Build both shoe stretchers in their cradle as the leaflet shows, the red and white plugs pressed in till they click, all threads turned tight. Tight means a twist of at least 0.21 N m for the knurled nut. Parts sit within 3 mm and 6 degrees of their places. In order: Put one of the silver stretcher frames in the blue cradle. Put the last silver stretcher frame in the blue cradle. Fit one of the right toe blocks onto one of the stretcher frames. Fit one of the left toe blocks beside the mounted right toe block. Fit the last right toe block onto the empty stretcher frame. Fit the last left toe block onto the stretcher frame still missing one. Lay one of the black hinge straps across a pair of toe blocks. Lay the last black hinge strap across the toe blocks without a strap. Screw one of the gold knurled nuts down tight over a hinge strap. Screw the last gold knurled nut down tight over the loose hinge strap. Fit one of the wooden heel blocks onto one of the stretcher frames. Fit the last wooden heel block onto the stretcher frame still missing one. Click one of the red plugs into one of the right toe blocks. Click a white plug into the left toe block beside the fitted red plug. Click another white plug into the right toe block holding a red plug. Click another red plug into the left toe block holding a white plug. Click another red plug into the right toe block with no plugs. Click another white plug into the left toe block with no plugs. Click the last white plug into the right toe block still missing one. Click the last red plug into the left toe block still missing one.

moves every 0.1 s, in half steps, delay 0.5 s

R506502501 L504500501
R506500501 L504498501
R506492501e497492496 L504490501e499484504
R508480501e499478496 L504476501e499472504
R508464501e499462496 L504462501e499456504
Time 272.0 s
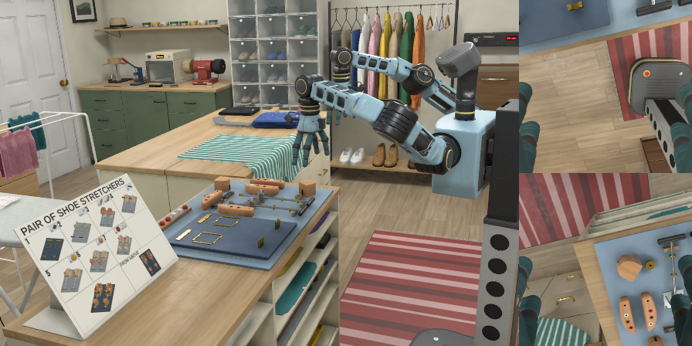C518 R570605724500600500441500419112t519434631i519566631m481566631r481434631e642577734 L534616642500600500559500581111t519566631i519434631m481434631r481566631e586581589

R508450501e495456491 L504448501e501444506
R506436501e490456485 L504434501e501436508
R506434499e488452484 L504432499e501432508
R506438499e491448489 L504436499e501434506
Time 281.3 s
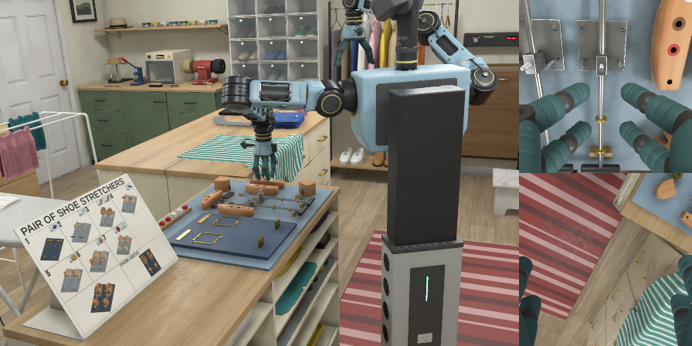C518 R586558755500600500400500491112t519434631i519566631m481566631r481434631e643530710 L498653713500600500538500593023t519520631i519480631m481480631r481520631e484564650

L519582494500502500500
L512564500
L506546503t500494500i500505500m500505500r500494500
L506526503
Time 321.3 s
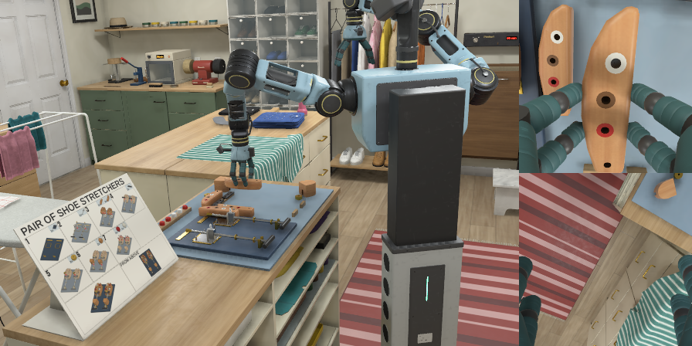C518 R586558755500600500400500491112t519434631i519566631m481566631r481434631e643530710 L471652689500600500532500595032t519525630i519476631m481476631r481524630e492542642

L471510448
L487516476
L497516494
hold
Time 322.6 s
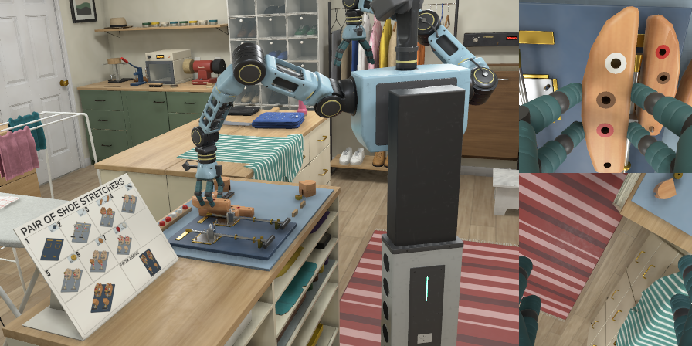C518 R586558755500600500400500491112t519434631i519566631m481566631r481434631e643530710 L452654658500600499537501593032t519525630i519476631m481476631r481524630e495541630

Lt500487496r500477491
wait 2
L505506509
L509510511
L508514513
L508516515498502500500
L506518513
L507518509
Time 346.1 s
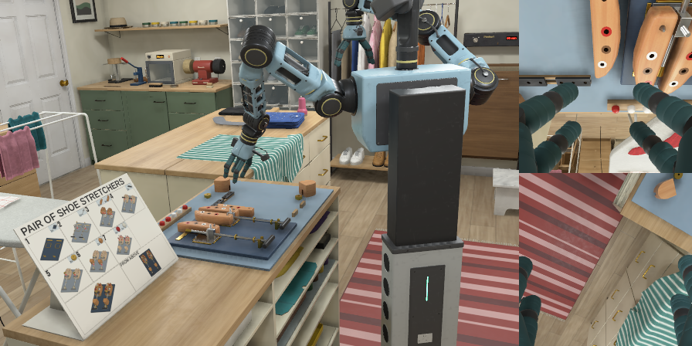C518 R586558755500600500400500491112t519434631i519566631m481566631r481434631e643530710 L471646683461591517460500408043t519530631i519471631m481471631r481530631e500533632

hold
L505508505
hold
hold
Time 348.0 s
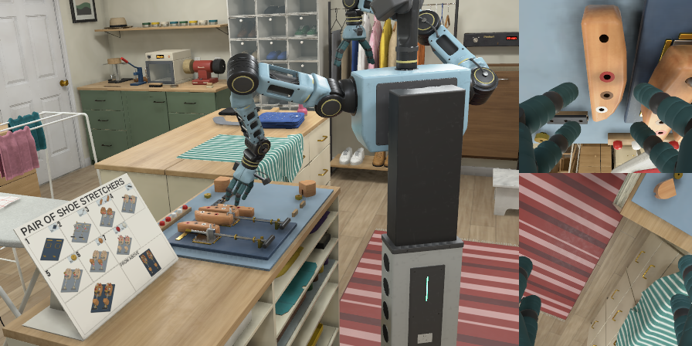C518 R586558755500600500400500491112t519434631i519566631m481566631r481434631e643530710 L471663684461591517460500408043t519530631i519471631m481471631r481530631e489550636

L501516504
L501514504t500495500i500505500m500506500
Lt499500500i500501500m500501500r500499500
Lt500496499i500507499m500506499r500494499
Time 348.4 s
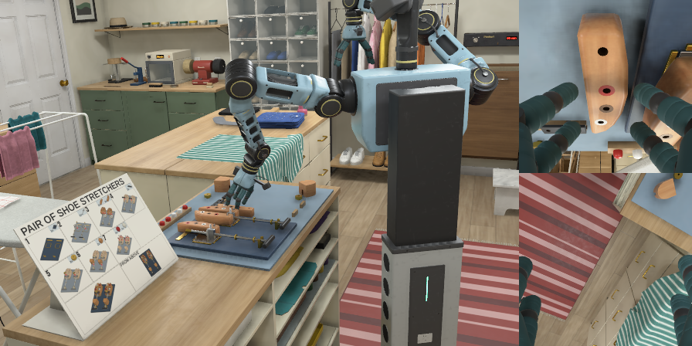C518 R586558755500600500400500491112t519434631i519566631m481566631r481434631e643530710 L471667683461591517460500408043t519530631i519471631m481471631r481530631e488553637

Lt500492498i500513497m500511497r500488497
Lt500489497i500517495m500515495r500485495
L503500504m500511496r500489496
L503498504t500488497i500518494m500508497r500492497e506490487
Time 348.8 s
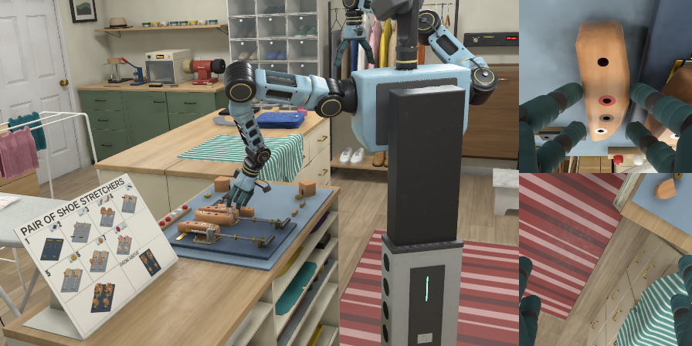C518 R586558755500600500400500491112t519434631i519566631m481566631r481434631e643530710 L471669683461591517460500408035t519526631i519474631m481476631r481525631e487555638

L505498507i500517495m500503500r500497500
L507498511t500490498i500516496m500500501r500500501
L508500517t500492499i500514497m500497502r500503502
L511500522t500494499i500511497m500494502r500506502
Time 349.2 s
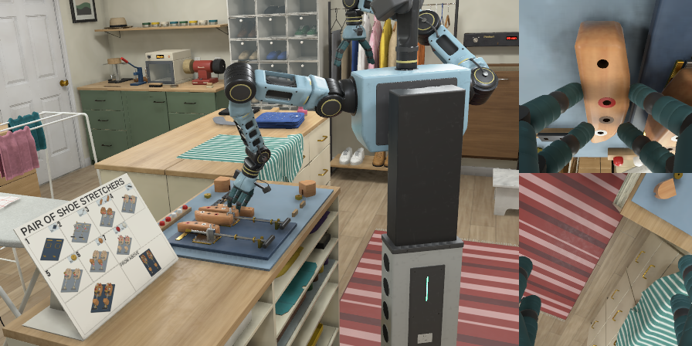C518 R586558755500600500400500491112t519434631i519566631m481566631r481434631e643530710 L471669683461591517460500408032t519524630i519476631m481489627r481512627e487555638

L509502523t500495499i500509498m500493502r500507502
L510502519t500496499i500507498m500493502r500507502
L506504513i500506499m500494502r500506502
L505506509t500497500i500504499m500497501r500503501
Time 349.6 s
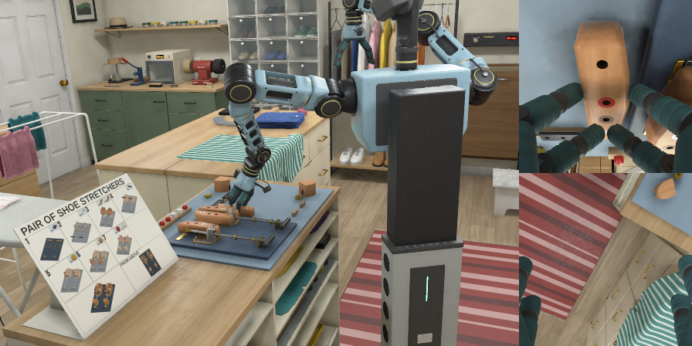C518 R586558755500600500400500491112t519434631i519566631m481566631r481434631e643531710 L472669684461591517460500408032t519524631i519476631m481491627r481510627e487555637

L503504506t500499500i500502500m500501500r500499500
Lt500501500i500499500m500502499r500498499
Lt500503500i500497500m500500499r500500499
Lt500505500i500495500m500497500r500503500
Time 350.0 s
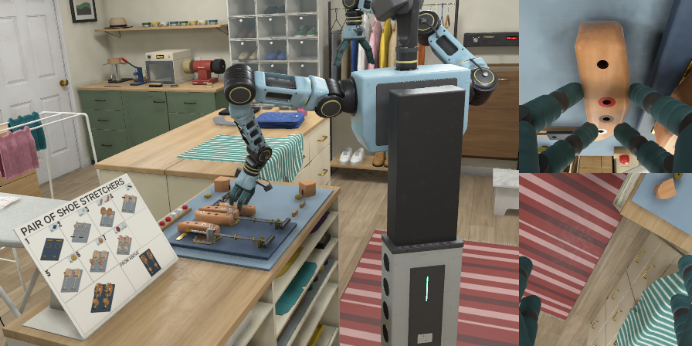C518 R586558755500600500400500491112t519434631i519566631m481566631r481434631e643531710 L473669687461591517460500408033t519525631i519475631m481483630r481518630e487557638

Lt500505500m500489501r500509501
Lt500501499i500498499m500489501r500510501
Lm500491501r500508501
Lt500499500m500495501r500505501
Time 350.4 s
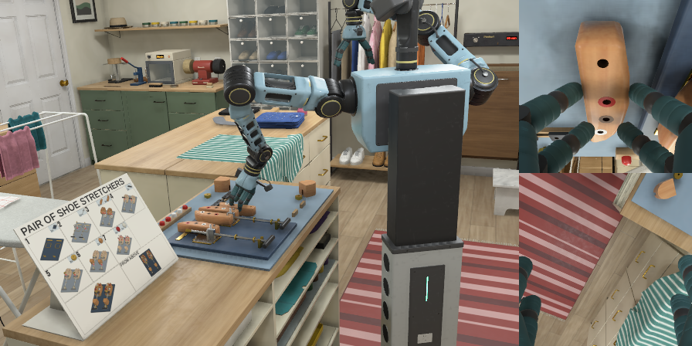C518 R586558755500600500400500491112t519434631i519566631m481566631r481434631e643531710 L473669687461591517460500408036t519526631i519474632m481484630r481517629e487557638

hold
L503498504
L503490504m500499500
L503484504r500501500
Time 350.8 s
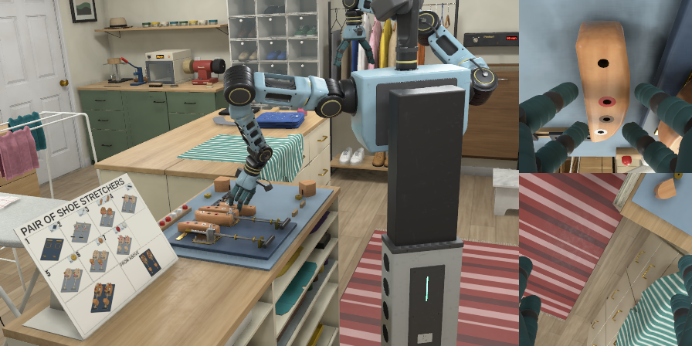C518 R586558755500600500400500491112t519434631i519566631m481566631r481434631e643531710 L473669687461591517460500408043t519530631i519470631m481474630r481527630e487557638

hold
Lt500501500i500498500m500498500r500502500
L502498502497500494500
L499498504494500487500
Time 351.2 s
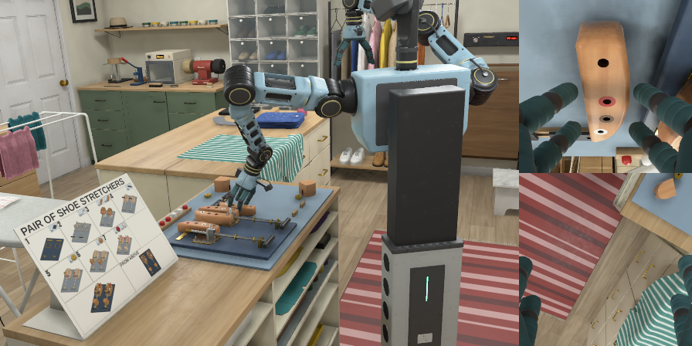C518 R586558755500600500400500491112t519434631i519566631m481566631r481434631e643531710 L473668687461591517460500408043t519530631i519470631m481471631r481529631e487557638

L497496504492500481500t500501500
L497494506491500479500e509464511
L496494503491500479500e511456526
L494492501491500479500e515436567
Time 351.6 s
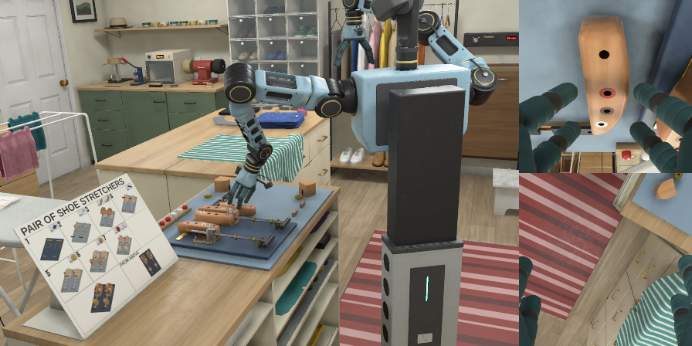C518 R586558755500600500400500491112t519434631i519566631m481566631r481434631e643531710 L473667687462591517460500408044t519530631i519469631m481470631r481530631e487555638

L492490497491498479500e530414621
L491490493490496481500e554406689
L503498508492500483500e582430749
L509504523496504485500e592472746
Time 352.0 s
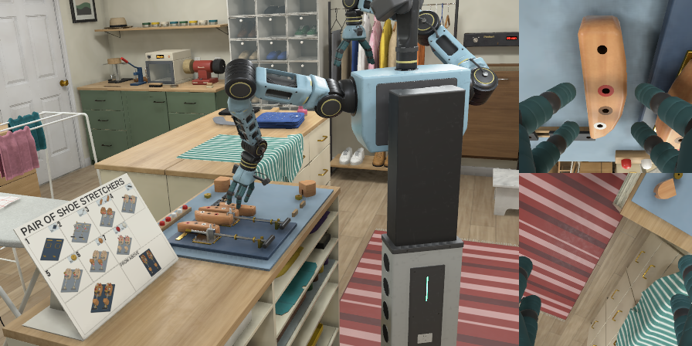C518 R586558755500600500400500491112t519434631i519566631m481566631r481434631e643530710 L472666687473595512460500408046t519531631i519469631m481469631r481531631e488551639

L515510526496506485500e586510707
L520512515494504483500e567530648
L516508502492502481500e537530586
L508502497490500483500e511524536
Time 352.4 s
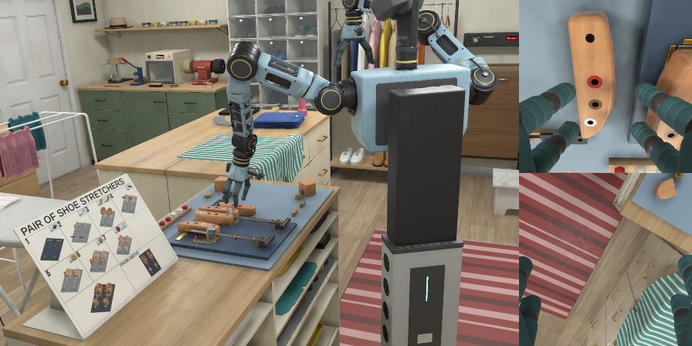C518 R586558755500600500400500491112t519434631i519566631m481566631r481434631e643530710 L469663685482598507462500407046t519531631i519469631m481469631r481531631e494537661

L502500498492500483500e493518507
L500498500492500485500e486516498
L500500502492500487500e483516494
L500504502
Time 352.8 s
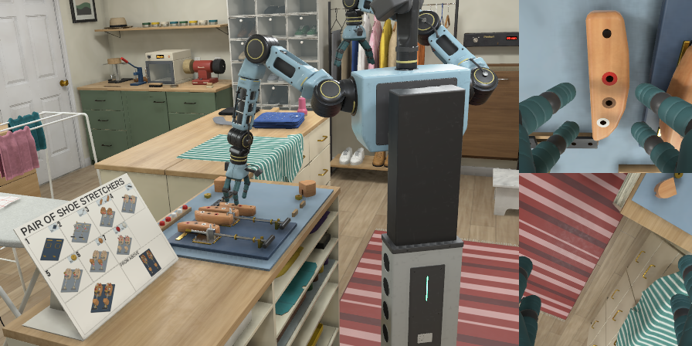C518 R586558755500600500400500491112t519434631i519566631m481566631r481434631e643530710 L471664689490599505460501408046t519531631i519469631m481469631r481531631e507538689

L501508504
hold
hold
hold
